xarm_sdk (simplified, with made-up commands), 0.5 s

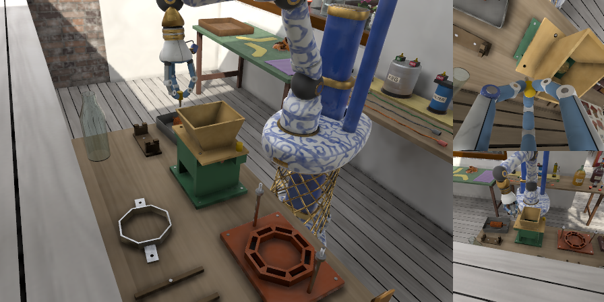R 483 -194 267, 8 20 -98, 34 92 21, 12, tips 0 -13 145, 13 8 146, -13 7 145. Camera 1100 464 663, -66 -51 -55, -64 77 6
arm.set_servo_cartesian([483.4, -194.2, 266.8, 167.6, 0.1, 159.8])
arm.set_gripper_position(74)
arm.move_thumb(0.0, -12.9, 145.5)
arm.move_index(12.7, 7.8, 145.6)
arm.move_middle(-12.7, 7.4, 145.4)

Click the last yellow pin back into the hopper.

arm.set_servo_cartesian([487.9, -186.9, 217.4, 167.4, -0.1, 158.9])
arm.set_gripper_position(120)
arm.move_thumb(0.0, 12.8, 129.3)
arm.move_index(-18.6, -10.8, 119.7)
arm.move_middle(18.8, -10.5, 119.5)
